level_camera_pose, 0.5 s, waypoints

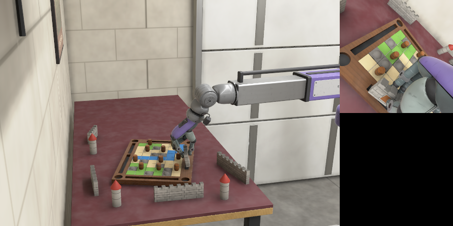R 54 601 1347, 20 97 12, -98 20 -1, 9, tips 15 34 122, 24 59 122, 6 58 123, -8 29 65, -17 31 56. Base. Camera 672, 0 32 95, 100 1 0
R513650587520597512402520499009t500500500i500500500m500500500r500500500l500500500 B500500500

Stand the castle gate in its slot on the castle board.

R513653587523597511403522506000t501519493i499492497m500488495r500500499l500500501
